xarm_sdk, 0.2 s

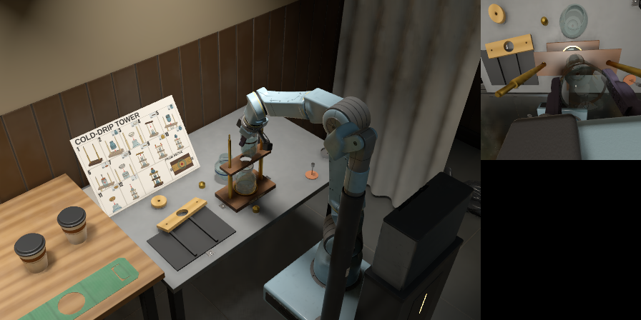R 485 21 254, 35 6 -93, 16 -99 0, 57. Base. Camera -513 946 1285, 57 -52 -63, -67 -74 0
arm.set_servo_cartesian([485.3, 20.6, 254.2, -180.0, -20.9, 9.4])
arm.set_gripper_position(668)
base.move(0.0, 0.0, 0.0)

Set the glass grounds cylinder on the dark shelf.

arm.set_servo_cartesian([496.7, 21.0, 239.8, -180.1, -20.9, 9.4])
arm.set_gripper_position(558)
base.move(0.1, -0.2, 0.0)
